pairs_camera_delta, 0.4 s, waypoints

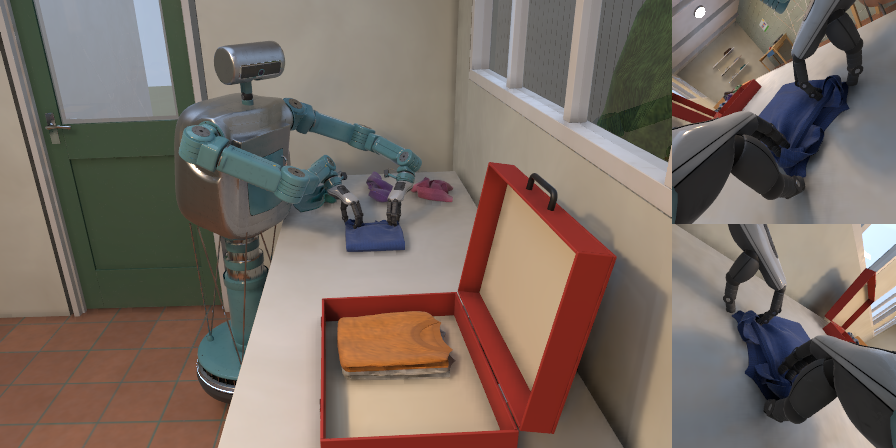R 56 -3 1922, 13 95 27, 59 14 -79, 42, tips 15 19 124, 21 76 126, 4 76 125. L 204 -11 1924, -1 97 26, 38 -24 89, 42, tips 15 -18 124, 21 -75 125, 4 -75 125. Base. Camera 749, -5 -92 -38

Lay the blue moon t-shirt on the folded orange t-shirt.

R: position x=+0 y=+3 z=+1 rotation rx=+0.1 ry=-0.1 rz=+0.1 grip=-4 thumb thumb_x=+1 thumb_y=+2 thumb_z=+0 index index_x=-1 index_y=-2 index_z=-1 middle middle_x=+1 middle_y=-2 middle_z=+0 | L: position x=+0 y=+4 z=+2 rotation rx=+0.7 ry=+0.1 rz=-0.3 grip=-5 thumb thumb_x=+1 thumb_y=-4 thumb_z=+0 index index_x=+0 index_y=+2 index_z=+0 middle middle_x=+0 middle_y=+1 middle_z=+1 | base forward=+0 left=-1 turn_left=+0.0
